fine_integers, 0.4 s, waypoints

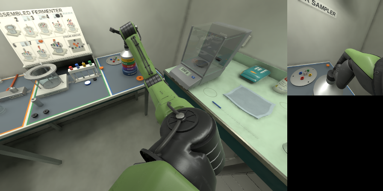R 659 -537 233, 50 -13 -86, 37 -86 35, 0, tips 21 44 80, 17 47 124, 6 44 74, -10 40 66. Base. Camera 99 -59 517, 43 -50 -75, -76 -65 0
65896,-53747,23290,27167,6752,6788,0,2074,4381,8035,1725,4749,12442,616,4361,7433,-1011,4005,6640,0,0,0

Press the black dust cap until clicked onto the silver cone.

66026,-53899,22890,27293,6752,6660,0,2069,4392,8039,1724,4588,12378,607,4304,7463,-1025,3992,6718,30,0,3
